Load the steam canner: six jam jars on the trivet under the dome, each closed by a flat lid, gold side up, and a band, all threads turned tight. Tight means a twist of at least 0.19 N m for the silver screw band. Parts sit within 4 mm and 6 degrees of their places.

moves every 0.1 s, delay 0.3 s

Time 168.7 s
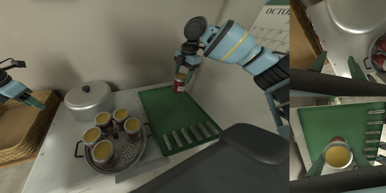C542 R542569358500600500549500413070e603539320 L389577320505598517595500469058e378520235

R462488459499489500500e482480505 Le500500500
R461493458499489501500e478485507
R461499458500490500500e475491509
R462501458500490500500e472491509
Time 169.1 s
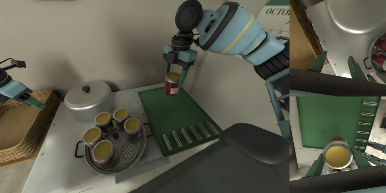C542 R526561341500600500563500422070e597529321 L389577320505598517595500469058e378519235

R461504458499490500500e468491509
R462508458499491500500
R462510458500491500500
R462511459500491501500
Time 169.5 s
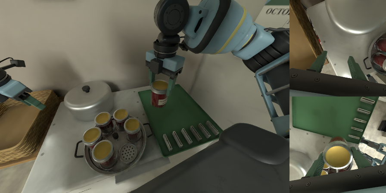C542 R509562323500600500574499433070e584525325 L389577320505598517595500469058e378519235

R463512460500492501500
R464514460500493500500
R466515462499494500500e455498499
R474512471499496500500e465498497
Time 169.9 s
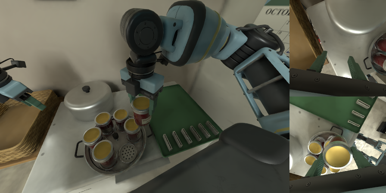C542 R493567304500600500582500443070e566524328 L389577320505599516595500469058e378520235

R483507482500498500500
R492502492500499501500
R498500498
R500499500
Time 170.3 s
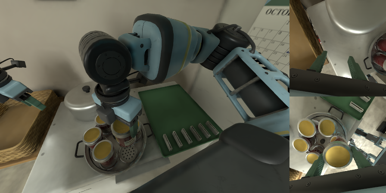C542 R482573291501600500586499449070e550523327 L389577320505598517595500469058e378519235

hold
R500500500
R501506500
R503515499
R503526500
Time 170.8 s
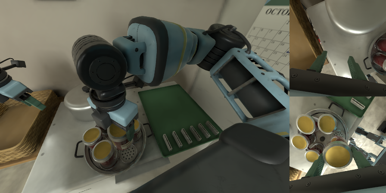C542 R481573291500600499586500449070e549524327 L389577320505598517595500469058e378519235

R501535500
R500539500
R500538499
R500529500
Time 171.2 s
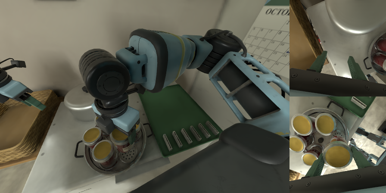C542 R482583291500600500586500449070e549530329 L389577320505598517595500469058e378520235

R500519500
R501511500e499503500
R500507500
R500503500
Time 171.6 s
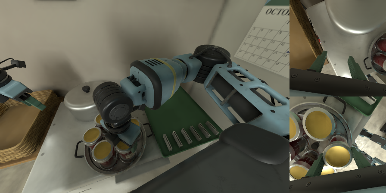C542 R482598291500600499586500449070e548538330 L389577320505598517595500469058e378519235

hold
hold
R500499500500500500500
hold
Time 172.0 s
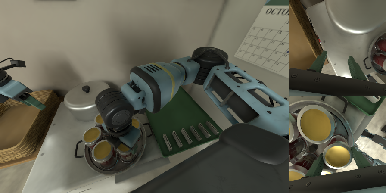C542 R482600291500600500586500449070e548538330 L389577320505598517595500469058e378519235

hold
hold
R500500500500500500514 L505498507501499500516
R500501500499500499500 L511496517503498499500
R501494500 L520494531506496498500
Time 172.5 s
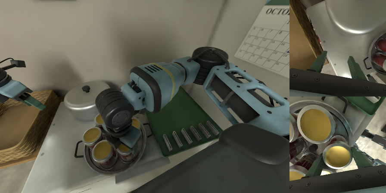C542 R482600291500600500586500449070e548538330 L389577320505598517595500469058e378519235

R501484500 L526493543510494497500
R502473501 L530495549512493497500
R507469503 L532500550513493497500
R523472511 L531506549513493498500
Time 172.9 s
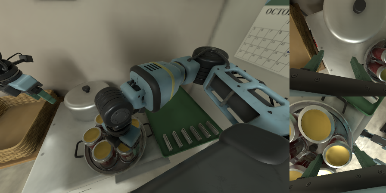C542 R482597290500600499586499449084e548536330 L397574333506596526597500475074e383520243

R540480519 L528511545512493498500e522507525
R549486524 L522510534509495499500
R552490525 L513507521506497500500
R551491524e563501489 L505505510
